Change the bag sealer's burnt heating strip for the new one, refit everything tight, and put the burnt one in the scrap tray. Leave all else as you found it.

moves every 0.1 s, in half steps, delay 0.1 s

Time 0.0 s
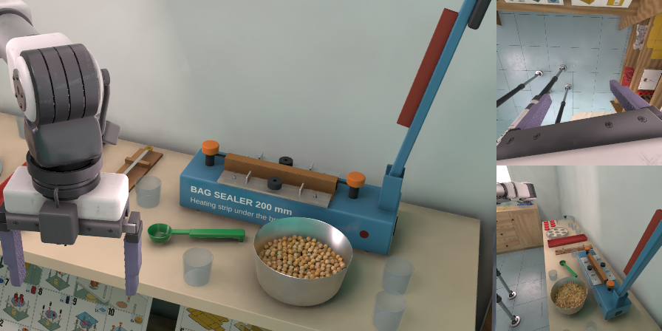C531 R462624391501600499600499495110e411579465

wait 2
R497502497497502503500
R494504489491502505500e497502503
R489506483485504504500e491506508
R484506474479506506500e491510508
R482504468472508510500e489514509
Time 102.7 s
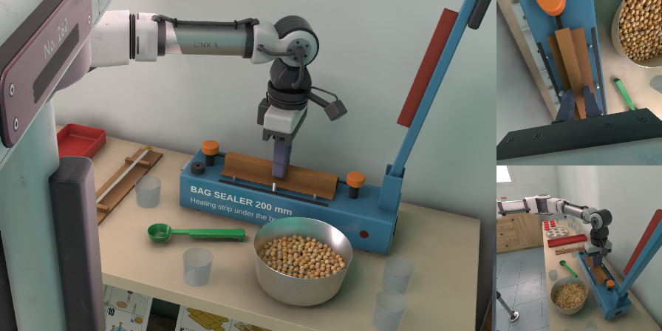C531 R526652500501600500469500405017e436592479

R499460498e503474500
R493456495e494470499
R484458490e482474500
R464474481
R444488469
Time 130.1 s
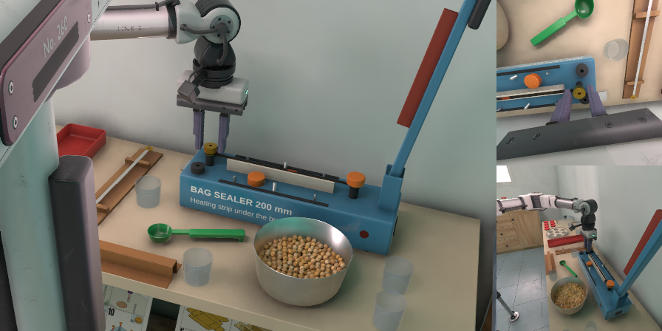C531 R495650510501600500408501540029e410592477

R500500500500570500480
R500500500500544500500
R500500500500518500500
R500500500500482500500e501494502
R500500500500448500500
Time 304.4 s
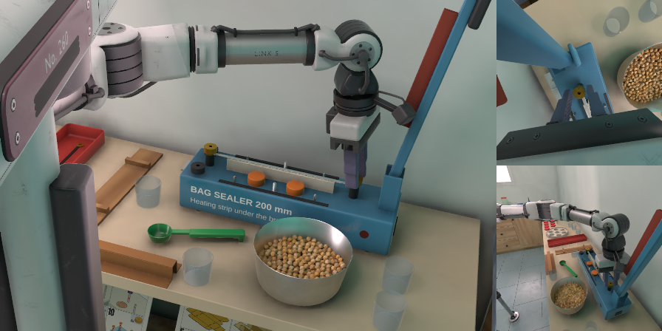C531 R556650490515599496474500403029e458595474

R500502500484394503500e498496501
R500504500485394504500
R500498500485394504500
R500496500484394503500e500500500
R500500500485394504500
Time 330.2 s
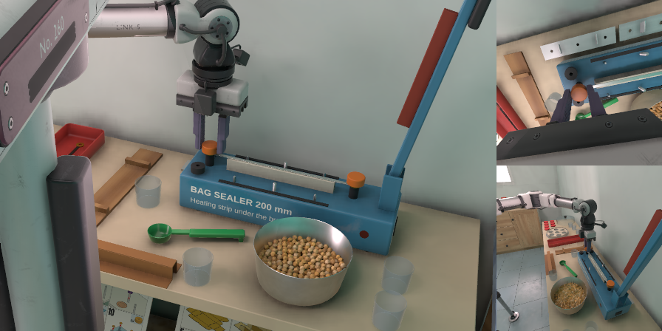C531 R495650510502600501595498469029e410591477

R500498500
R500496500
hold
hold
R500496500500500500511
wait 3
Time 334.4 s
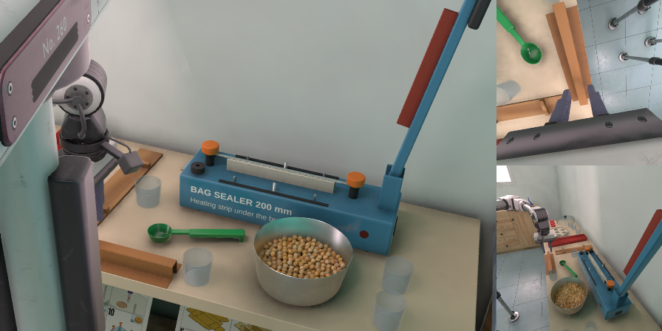C531 R453662465501600500470500405032e364600452

R543532486
R526532491
R512530496
R503526497
R500516500
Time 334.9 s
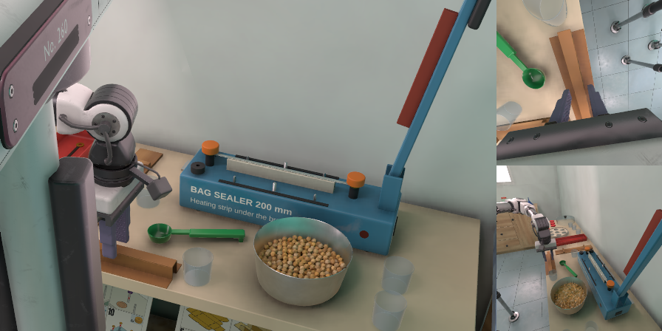C531 R461670463501600500470501405032e370604457

hold
R498500501
R498500501500500500468
hold
hold
hold
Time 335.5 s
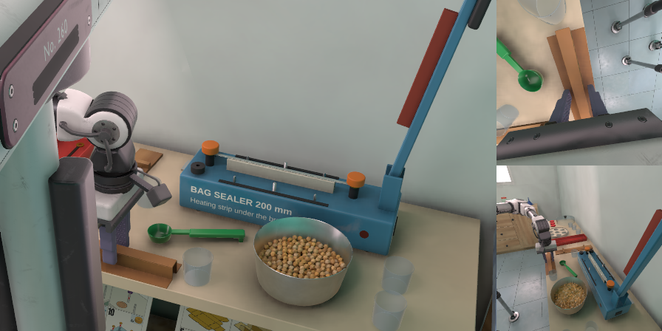C531 R461671463501600501470501405032e370605457

hold
hold
hold
hold
R500488500
R500476500
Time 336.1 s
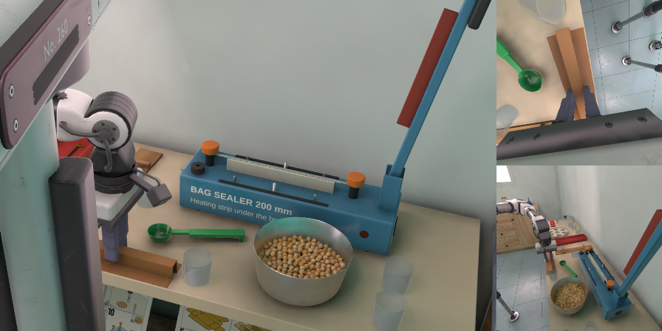C531 R461671463501600501470501405017e370605457

R500466500
R500458500
R502446499
R503438500
R505436503e509462508
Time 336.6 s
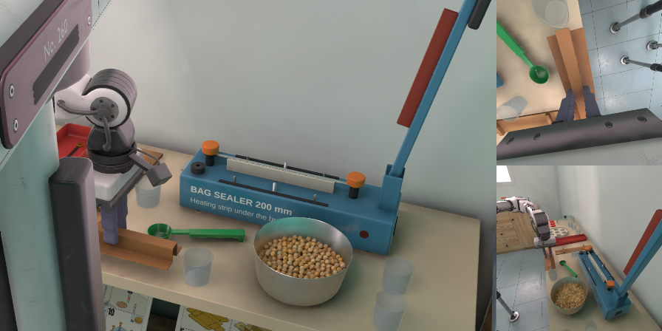C531 R461659463501600501470501405017e370598458

R513442507e510464512
R531458519
R550474529
R572482544
R591486555
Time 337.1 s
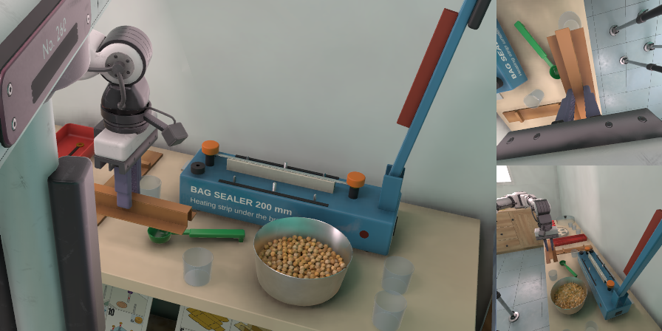C531 R470647468501600500469501405017e381593466

R600486560e597486550
R602486562e602484543
R604484562e604490536
R604484562e605486528
R603486563
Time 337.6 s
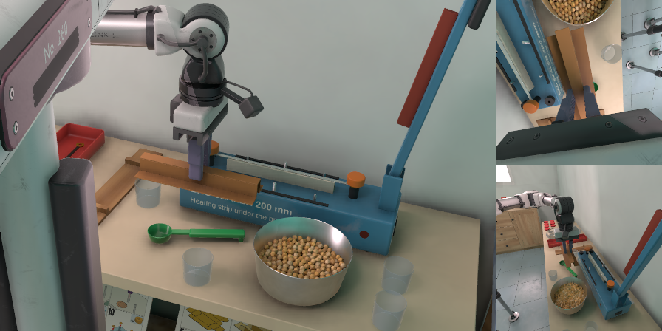C531 R497643484501600499469500405017e409589477

R602484562
R592484556
R579492549e587490502
R556506537
R536520525
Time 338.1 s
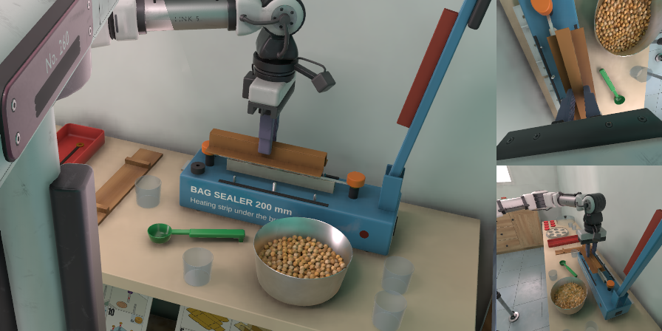C531 R522640498501600499469499405017e434587479

R519530513
R505526506
R500516500
R500506500
hold
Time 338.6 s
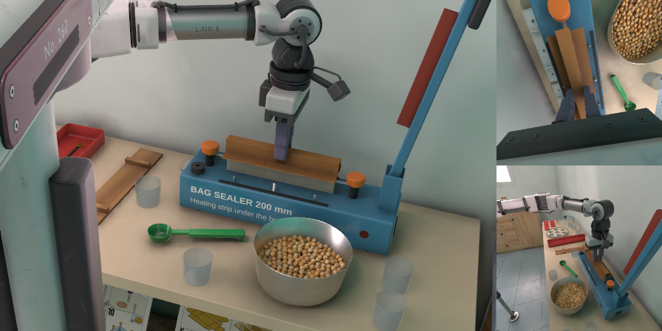C531 R526646501501600500469500405017e437591479

hold
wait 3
R499508498502500499500
R500516497
R499518498
R500516500
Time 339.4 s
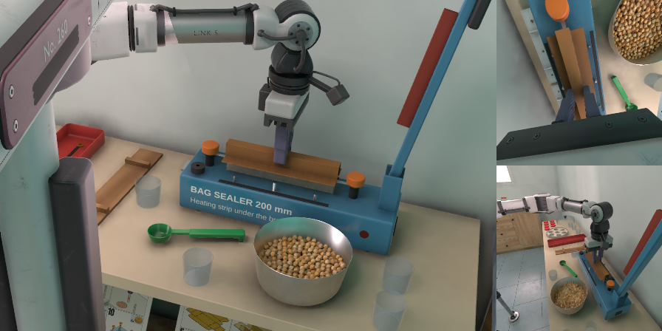C531 R526648500502600500469501405017e436592479

R500510500
hold
hold
R500510500
R500520500
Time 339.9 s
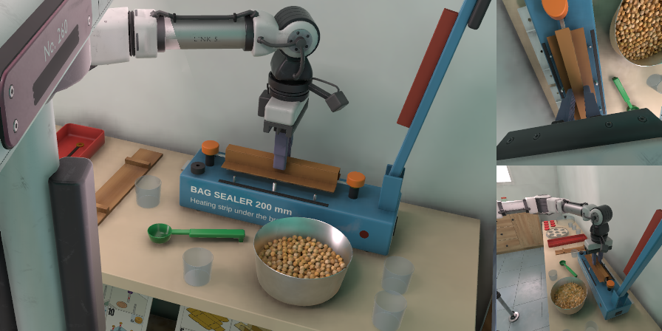C531 R526650500502600500469501405017e436593479

R500524500e500506500
R500520500
R500512500
hold
hold
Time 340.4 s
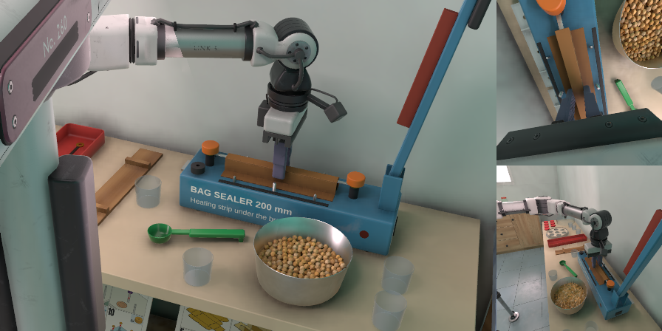C531 R526654500502600500469501405017e436595479

R500504500501500502511
hold
hold
hold
hold
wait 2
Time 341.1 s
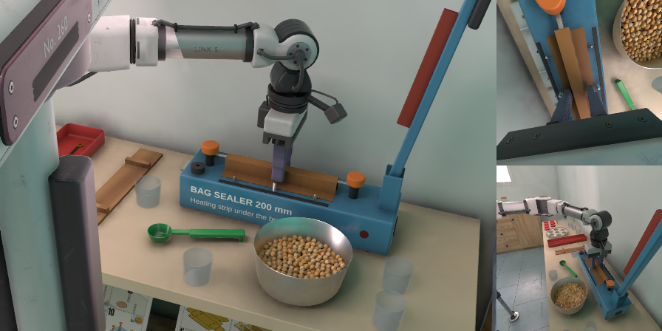C531 R526655500501600501469501405028e437595479

hold
hold
R500488500
R500474500
R504464502499492498500
R511460507499480498540
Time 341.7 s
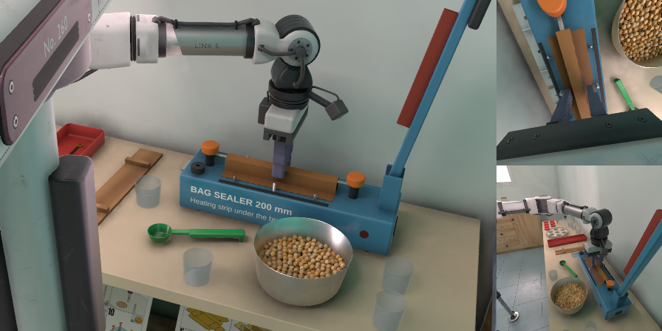C531 R526651500501600501470501405028e437593479

R526470513500458500540e530482496
R541486518500434500540e549486494
R549496525502416499540e554494490
R553500527502408499540e564500487
R555504527499406498540e567500481
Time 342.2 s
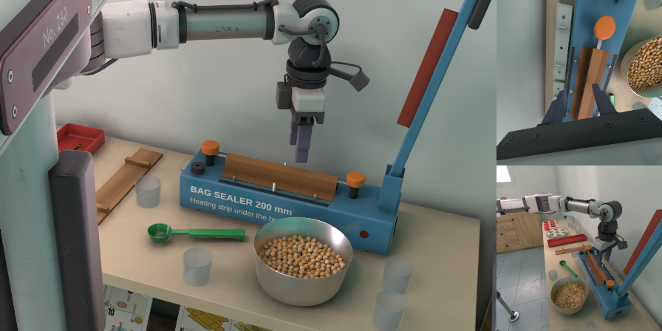C531 R535646505502600501526500403063e450590477

R555502527500406497537
R554504526502408499500
R550508524502412499500
R539520520502432499500
R524530514502456499500
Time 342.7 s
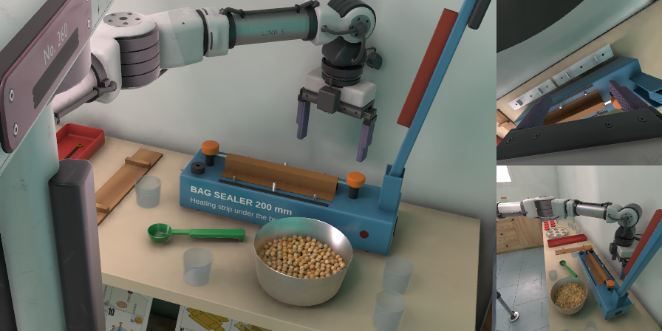C531 R550648512501600501590499456107e469592470

R513532507500478500500
R505528503
R500516500502500499500
hold
R500500500
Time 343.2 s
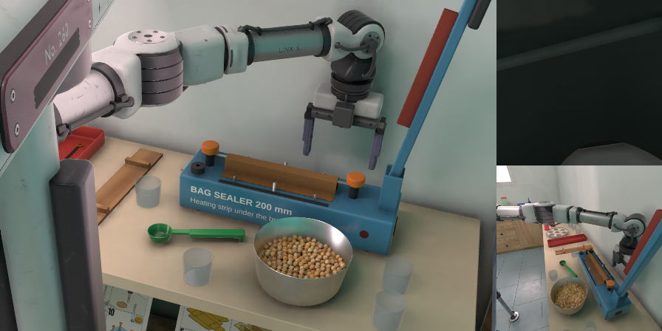C531 R552654513502600501595499469107e472595468

hold
hold
hold
hold
R500512500
R500526500e502508499
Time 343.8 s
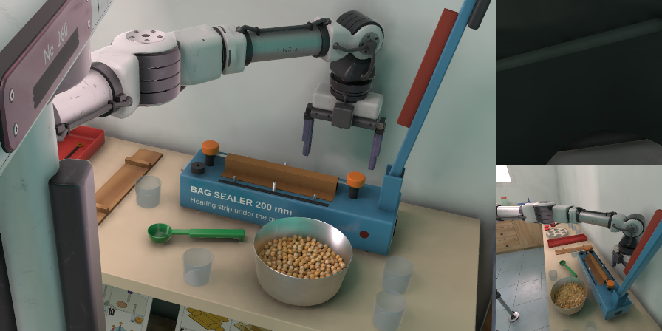C531 R552655513502600501595499469107e472595468

R502548499498500501500e511516494
R502564499
R503564500
R501552502
R500540500
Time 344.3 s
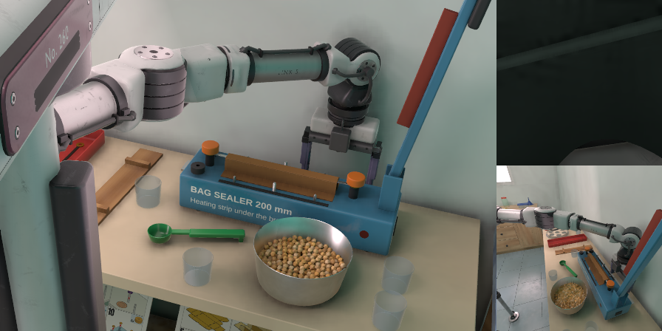C531 R552669513501600500595499469107e475602466

R500528500
R500514500
hold
hold
R500500500500500500460
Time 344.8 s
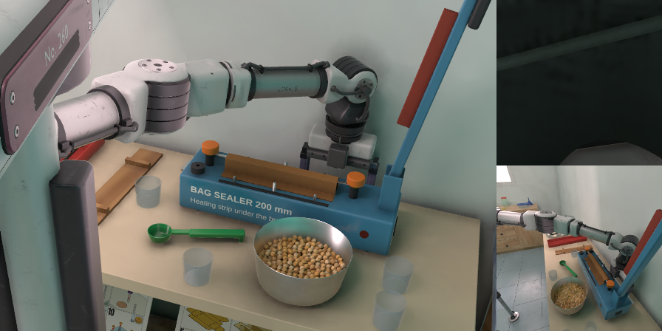C531 R552674513501600500595499469107e475604466

R500500500500500500460
R500500500500500500460
R500500500500500500460
R500500500500500500490
R500500500500500500490
R500500500500500500490
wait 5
R500488500
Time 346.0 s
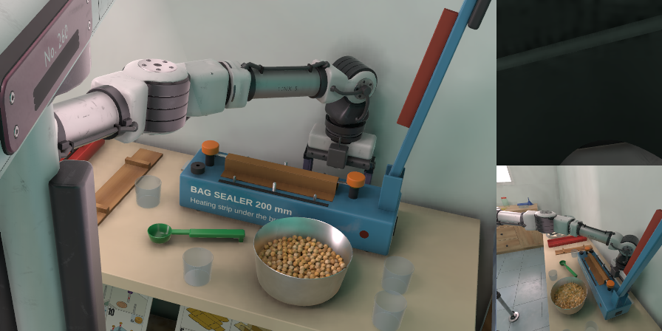C531 R552674513501600500595499469094e475604466

R500476500
R500464500
R502456499
R500444500
R498434501e497464505
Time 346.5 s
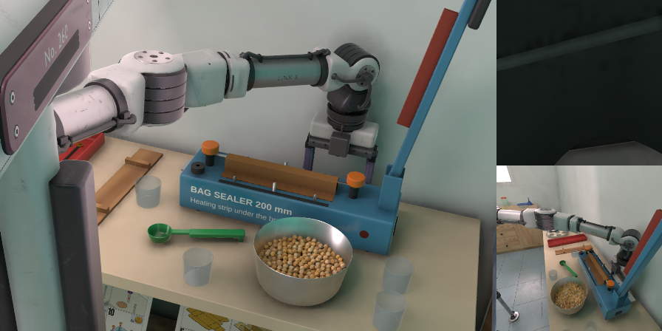C531 R553665513501600500595499469094e473600467

R494428499e489458509
R486434496e477462516
R464450493
R438464491
R419474486497500500500
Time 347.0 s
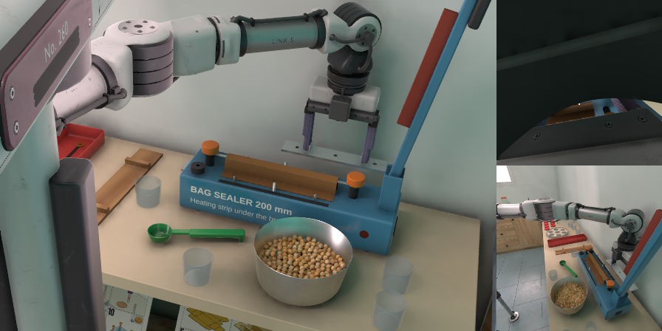C531 R549650512501600501595499469094e467592471

R414478483e394486532
R427492487e420492522
R451508491
R475522495
R490528498
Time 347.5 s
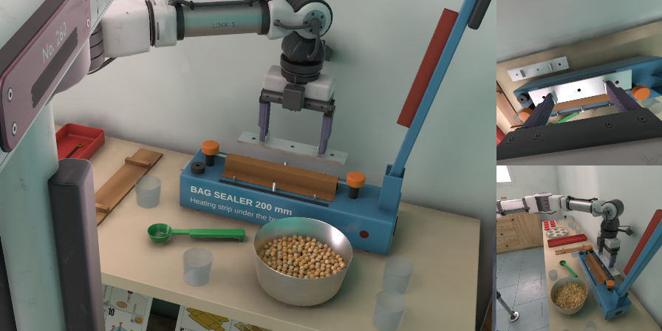C531 R529647509502600500595498469094e442591478

R497518500
hold
hold
hold
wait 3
R500506500
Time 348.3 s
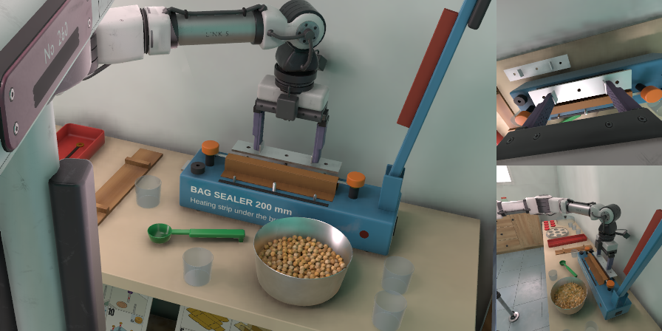C531 R528650509502600500595498469094e442592478

R500514500503500500500
R500518500
R500514500
R500508500
hold
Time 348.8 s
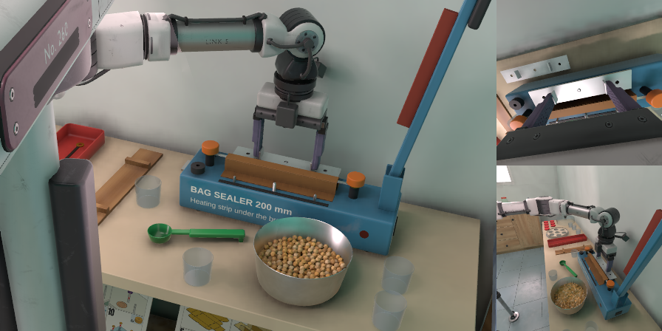C531 R528653509502600501595499469094e442594478

hold
hold
R500504500
R500508500
R500512500
R500512500
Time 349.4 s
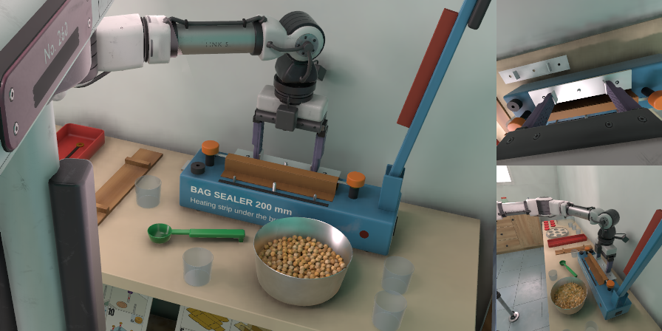C531 R528655509501600501595499469094e442595478

hold
hold
hold
R500504500498500501513
hold
hold
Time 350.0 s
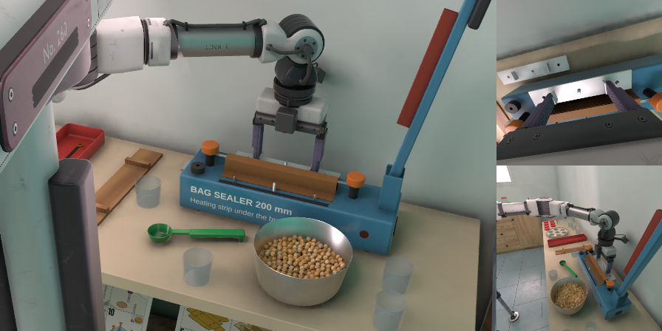C531 R528655509502600501595499469094e442596478

hold
hold
R500500500
hold
hold
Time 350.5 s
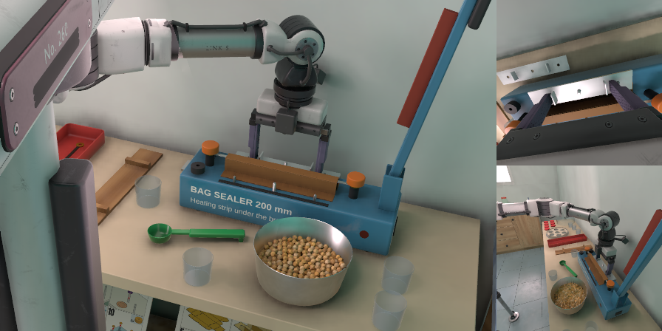C531 R528656509501600501595499469107e442596478

hold
R500488500
R498476501
R491464505e491476502
R484458513e488472502
R472464526e481480502
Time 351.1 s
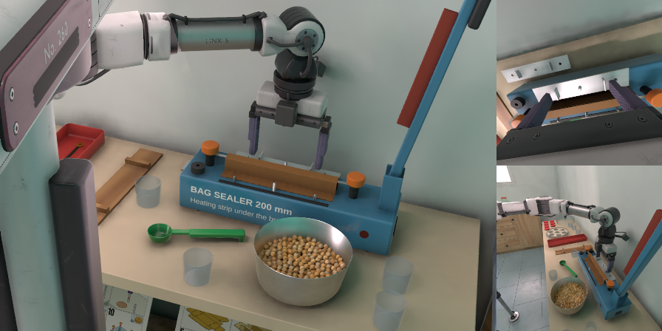C531 R527650510501600501595499469107e441591479

R456480538e468492502
R438494550e456496503
R428500561e456500503
R433504557e463502502
R446510544e470508501
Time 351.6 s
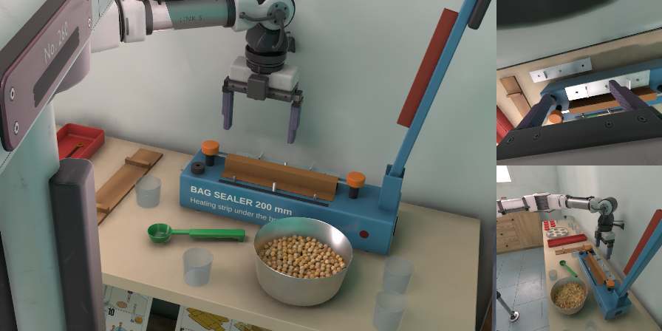C531 R514646521501600501595499469107e433590479

R463524530e481514502
R478536520e489518499
R491536508e494514499
R497526503
R500514500
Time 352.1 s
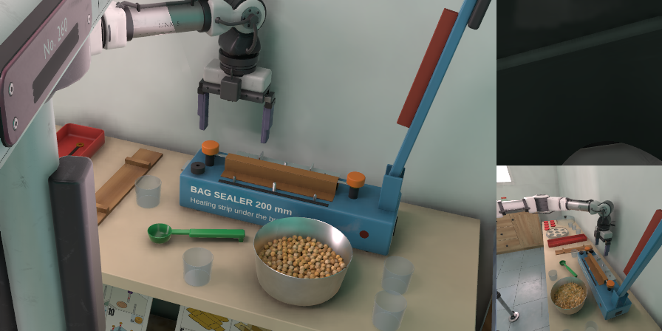C531 R505654528501600501595499469107e428594479

hold
hold
hold
R500500500499500498500
hold
hold
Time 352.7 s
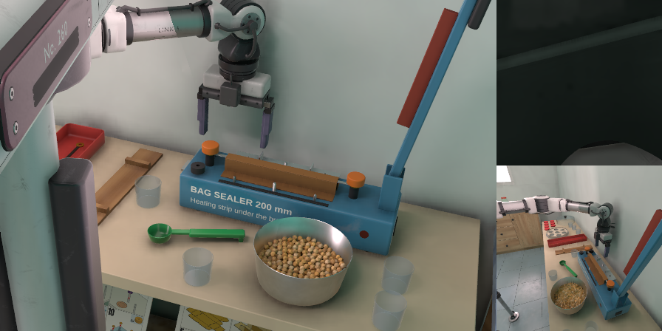C531 R505655528502600500595498469107e428595479

hold
R500510500
R500524500
R500546500
R500564500
